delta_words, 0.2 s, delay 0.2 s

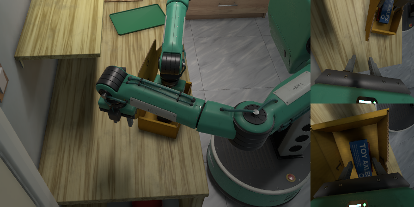R 56 992 806, 0 100 0, 95 0 -30, 62. L -100 851 615, 6 99 12, 95 -2 -31, 40. Base. Camera 1048, 0 78 63, 100 0 0

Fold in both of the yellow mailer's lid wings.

R right 6 up 46 away 14 close 3 L right 0 tipaway 0 B500500500
